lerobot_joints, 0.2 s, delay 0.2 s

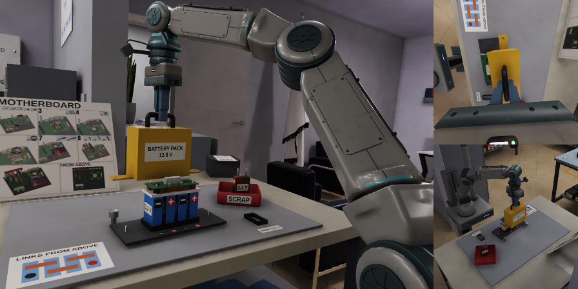R joints 14 36 56 56 -30 100 -66, 603 125 264, 0 0 -100, 100 10 0, 11. Torso joints 570. Base. Camera -85 383 289, 85 -52 -12, -52 -85 6
{"j1.pos": 14.0, "j2.pos": 35.9, "j3.pos": 55.6, "j4.pos": 55.9, "j5.pos": -29.5, "j6.pos": 100.4, "j7.pos": -65.6, "grip.pos": 10, "t1.pos": 570.4, "forward.pos": 0.0, "left.pos": 0.0, "turn_left.pos": 0.0}

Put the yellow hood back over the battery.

{"j1.pos": 24.1, "j2.pos": 26.2, "j3.pos": 61.2, "j4.pos": 68.6, "j5.pos": -23.1, "j6.pos": 97.6, "j7.pos": -64.3, "grip.pos": 7, "t1.pos": 570.5, "forward.pos": 0.0, "left.pos": 0.0, "turn_left.pos": 0.0}
